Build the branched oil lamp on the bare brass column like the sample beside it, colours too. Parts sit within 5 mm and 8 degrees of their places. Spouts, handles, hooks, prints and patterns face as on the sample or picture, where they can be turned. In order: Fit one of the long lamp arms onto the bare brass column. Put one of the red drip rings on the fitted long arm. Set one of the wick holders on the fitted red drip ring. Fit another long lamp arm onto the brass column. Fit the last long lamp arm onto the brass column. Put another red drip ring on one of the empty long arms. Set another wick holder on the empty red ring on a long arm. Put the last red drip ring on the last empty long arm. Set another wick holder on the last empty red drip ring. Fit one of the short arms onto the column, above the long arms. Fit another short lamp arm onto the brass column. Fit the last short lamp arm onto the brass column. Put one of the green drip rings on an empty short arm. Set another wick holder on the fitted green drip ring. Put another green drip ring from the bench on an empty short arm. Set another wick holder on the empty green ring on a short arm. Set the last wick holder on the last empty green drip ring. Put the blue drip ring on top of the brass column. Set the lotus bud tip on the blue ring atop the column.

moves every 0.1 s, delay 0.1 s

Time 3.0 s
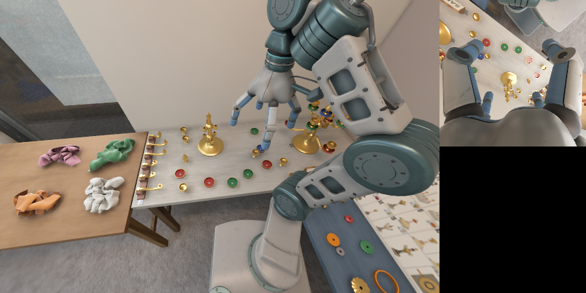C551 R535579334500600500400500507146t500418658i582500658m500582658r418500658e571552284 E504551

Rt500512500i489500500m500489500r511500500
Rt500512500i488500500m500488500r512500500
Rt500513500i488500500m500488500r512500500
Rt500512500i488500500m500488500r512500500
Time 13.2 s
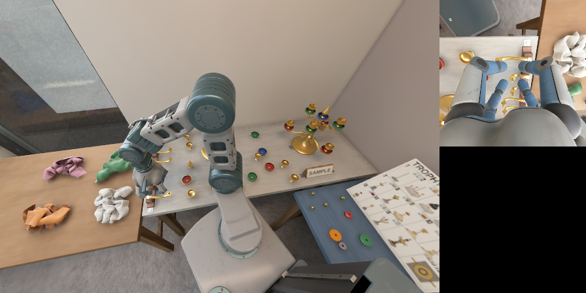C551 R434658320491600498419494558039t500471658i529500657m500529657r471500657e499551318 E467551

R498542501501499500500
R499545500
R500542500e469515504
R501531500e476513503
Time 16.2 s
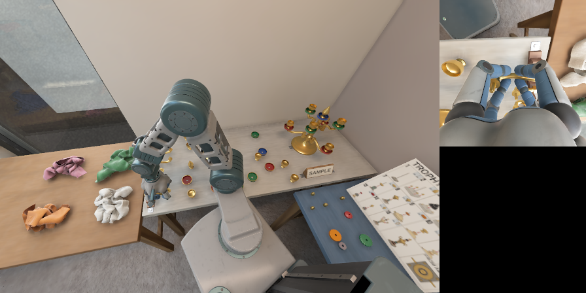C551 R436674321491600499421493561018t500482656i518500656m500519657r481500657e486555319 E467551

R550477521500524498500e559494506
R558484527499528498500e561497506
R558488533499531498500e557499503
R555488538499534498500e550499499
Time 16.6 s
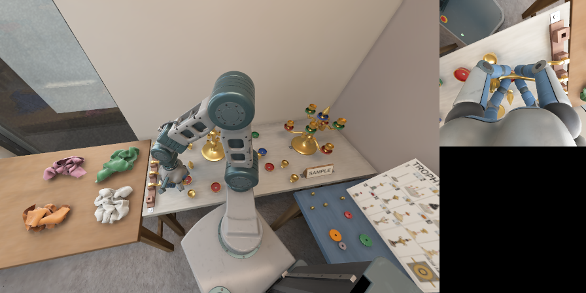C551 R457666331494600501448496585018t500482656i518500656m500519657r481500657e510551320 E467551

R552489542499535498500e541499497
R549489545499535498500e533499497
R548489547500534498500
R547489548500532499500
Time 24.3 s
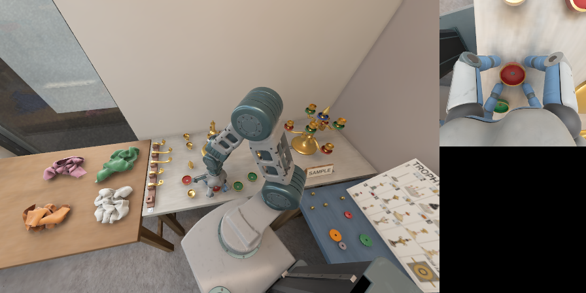C551 R498690336500600500541500591071t500455658i544500657m500545657r455500657e525560320 E467551

Rt500505500m500495500r505500500
Rt500505500i496500500m500495500r505500500
Rt500505500i496500500m500495500r504500500
Rt500505500i496500500m500495500r504500500
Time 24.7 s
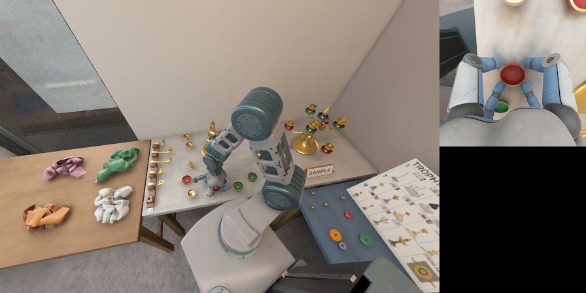C551 R498690336500600500541500591058t500462658i539500657m500539657r461500657e525560320 E467551

Rt500505500i496500500m500495500r504500500
Rt500500499i496500500m500501500r505500500
Rt500503499i496500499m500495499r504500499
Rt500508497i490500496m500487496r510500496
Rt500513496i483500494m500481493r517500494
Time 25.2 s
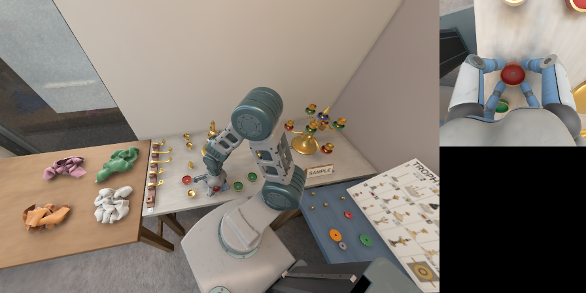C551 R498690336500600500541500591053t500465657i536500658m500537658r464500658e525560320 E467551

Rt500513495i482500493m500480492r518500493
R500495500
R500488500t500512496m500481493
R501476501
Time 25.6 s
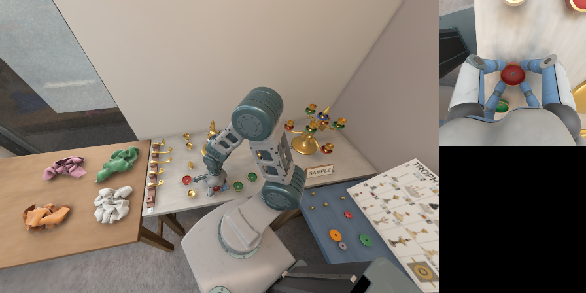C551 R498689336500600500541500591050t500466657i534500657m500535657r466500657e526559319 E467551

R501462504
R503452510
R504446517
R507447527500501500500
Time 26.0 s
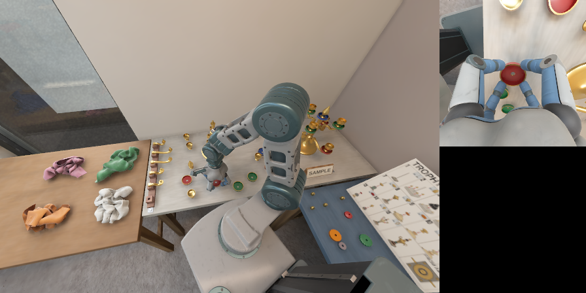C551 R499674338500600500541500591050t500466657i534500657m500535657r466500657e538553313 E467551

R509451536
R511459542
R511467544501500499500
R510478539
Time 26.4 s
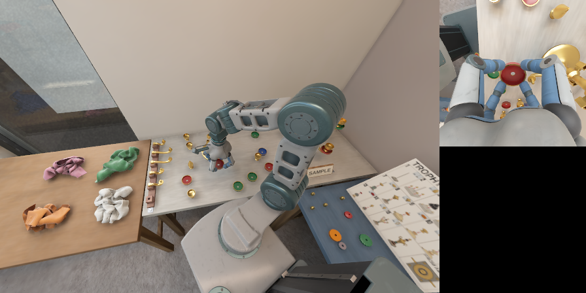C551 R503654351499600500542500591050t500466657i534500657m500535657r466500657e548551309 E467551

R507492529501500500500
R504501518
R502504508
R501504502
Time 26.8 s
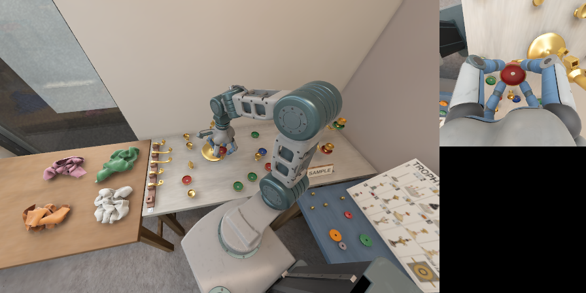C551 R506649364499600501542499591050t500466657i534500657m500535657r466500657e546551312 E467551

R500502500
hold
hold
hold
hold
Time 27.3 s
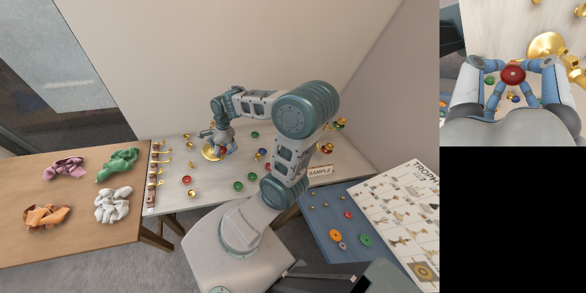C551 R506650365499600501542499591050t500466657i534500657m500535657r466500657e546552313 E467551

R500509500
R500517500
R499519500500500499500
R499517500
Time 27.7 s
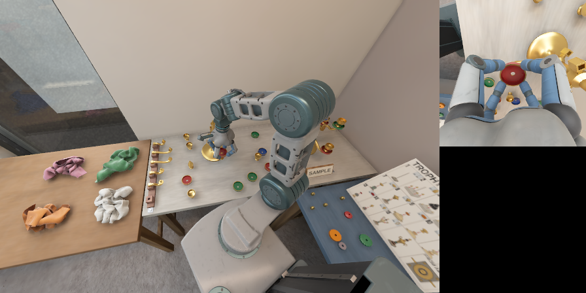C551 R506654365499600501542499591050t500466657i534500657m500535657r466500657e545552314 E467551

R500514500501500500500
R500511500
R500510500
R500510500
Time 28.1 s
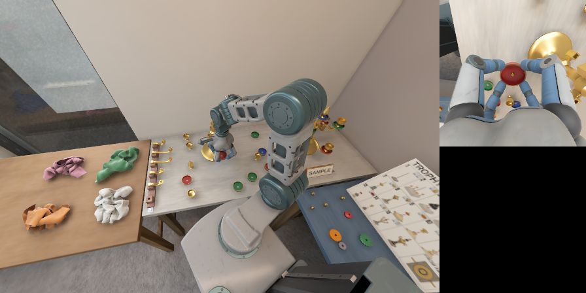C551 R506660365500600502542498591050t500466657i534500657m500535657r466500657e542553317 E467551

R500506500
hold
hold
Rt500509498i487500496m500485495r513500496
Rt500503500i496500499m500495499r505500499
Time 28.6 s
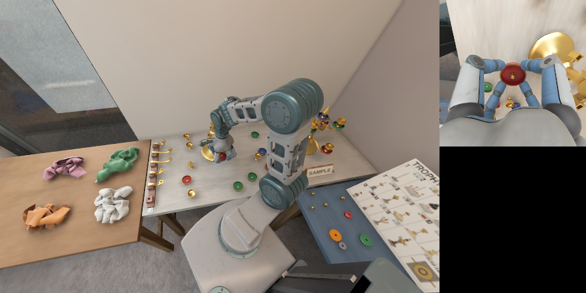C551 R506662365500600502542498591050t500466657i534500657m500535657r466500657e542553318 E467551

Rt500499500i501500500m500501500r499500500
Rt500497500i503500500m500503500r497500500
Rt500495500i505500500m500505500r495500500
Rt500491500i509500500m500509500r491500500
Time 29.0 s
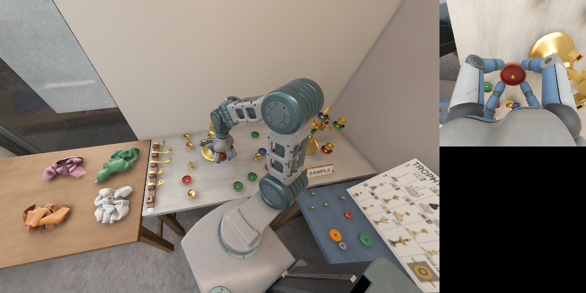C551 R506662365500600502542498591054t500464658i536500657m500537658r463500657e542553318 E467551

Ri507500500m500507500r493500500
Rm500504500r496500500
Rt500499500
hold
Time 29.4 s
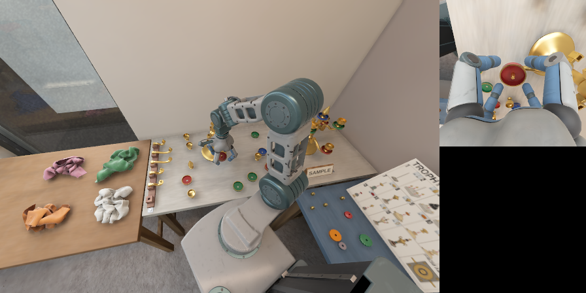C551 R506662365500600502542498591070t500455658i544500657m500545658r456500658e542553318 E467551

R500498500
R500490500
R497481500
R486475502
R471473505499500500500
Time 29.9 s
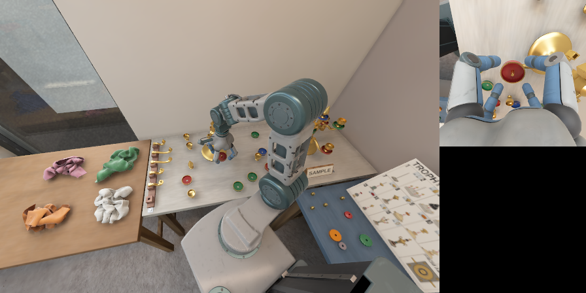C551 R506658365500600502542498591070t500456658i544500657m500545658r456500658e543552316 E467551

R454476510
R442483516e467509525
R439494526499500499500
R443505536
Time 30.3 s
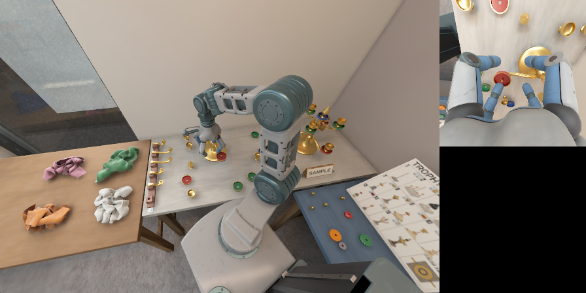C551 R488648369500600501542499591070t500456658i544500657m500545658r456500658e535553322 E467551

R451515546
R459522551500500501500
R466526551
R471530548e466532538
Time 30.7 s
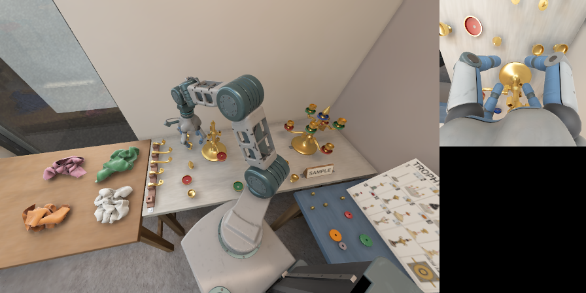C551 R467653387501600500542500591070t500456658i544500657m500545658r456500658e514562340 E467551

R479529535e476527527
R489525521e486521517
R496517509e493510508
R500509503e498504503
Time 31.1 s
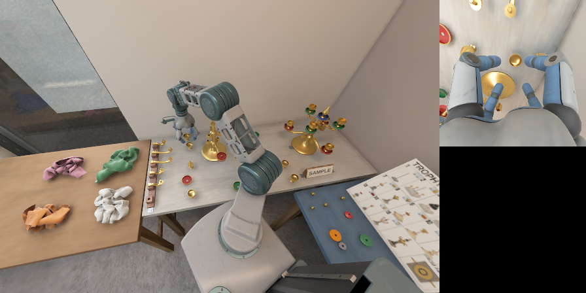C551 R457665402500600499542500591070t500456658i545500657m500545658r456500658e503574352 E467551

R500503501
hold
hold
hold
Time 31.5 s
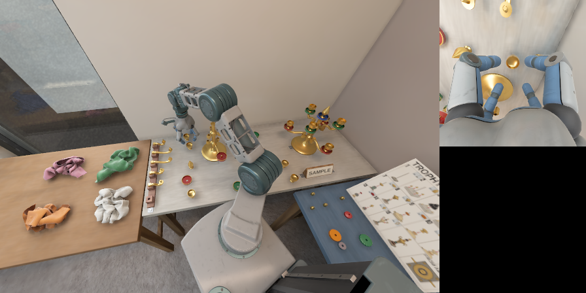C551 R457667403500600500542500591070t500456658i545500657m500545658r456500658e502575353 E467551

hold
R501510500t500505500i490500500m500494500r505500500
R500521500
R500532500500499500500t500505500i496500500m500494500r505500500
R500536500t500505500i497500500m500494500r505500500
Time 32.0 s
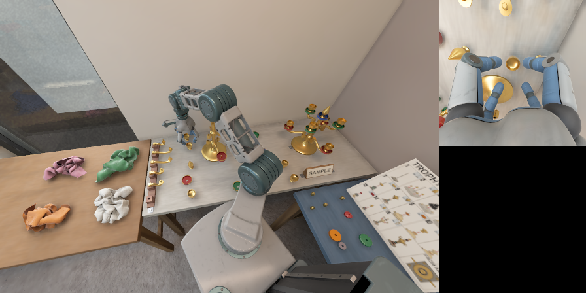C551 R457672403500600500542500591063t500459658i538500657m500541658r459500657e501577354 E467551

R500531500t500505500r505500500
R500521500t500504499i494500499m500494499r505500499
R500510500t500501500i499500500m500499500r501500500
Rr501500500
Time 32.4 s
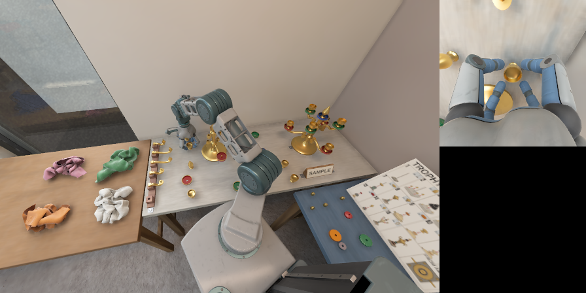C551 R457684403500600500541500591051t500465657i534500657m500535658r465500657e499582357 E467551

hold
hold
Rt500505500i496500500m500495500r504500500
Rr504500500
Rt500505500i496500500m500495500r504500500
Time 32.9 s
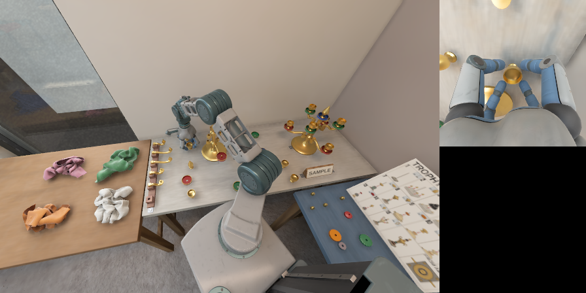C551 R457685403500600500541500591046t500468658i533500657m500532658r467500657e499582357 E467551

Rt500505500i496500500m500495500r504500500
Rt500505500i496500500m500495500r504500500
Rt500505500i496500500m500495500r504500500
Rt500500499i496500500m500500499r504500500
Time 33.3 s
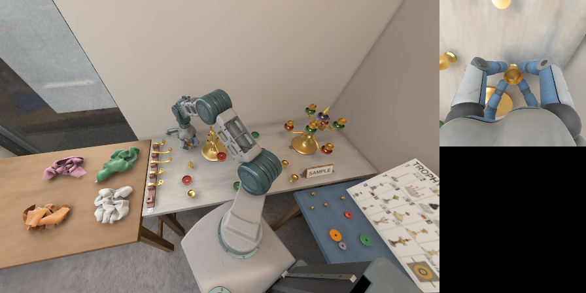C551 R457685403500600500541500591036t500473658i528500657m500528658r472500657e499582357 E467551

Ri501500500m500500499r504500500
Rt500505498i496500498m500493497r503500498
Rt500510497i489500496m500486495r510500496
Rt500514495i482500492m500480492r516500493
Rt500514495i481500492m500479491r517500492
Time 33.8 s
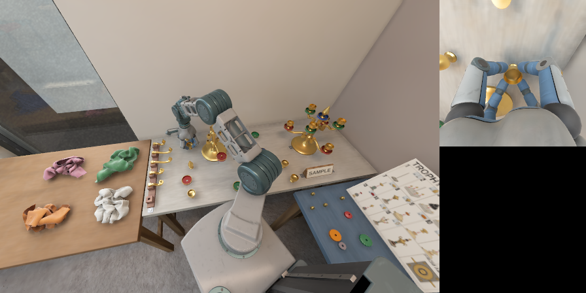C551 R457685403500600500541500591034t500474657i527500657m500527657r474500657e499582357 E467551

R500495499t500513495i482500492
R501486499
R505472493
R511459483
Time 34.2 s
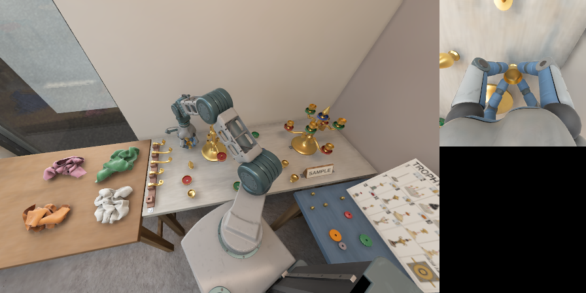C551 R457681402500600500541500591033t500474657i526500657m500526657r475500657e499581356 E467551

R518452470
R524453460e534467464
R531457457
R538460457
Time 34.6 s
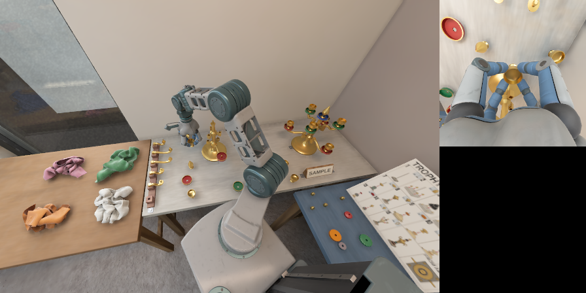C551 R466662389500600501541499591033t500474657i526500657m500526657r475500657e510567345 E467551

R545464460
R552468465
R557474471500500500500
R560480475
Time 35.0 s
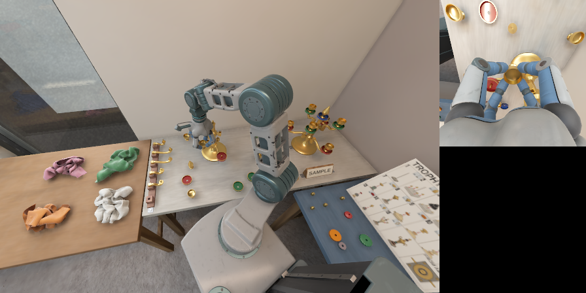C551 R485647373499600502541499591033t500474657i526500657m500526657r475500657e530555327 E467551

R553489480
R539500486
R523507492
R510507497500500499500m501481492
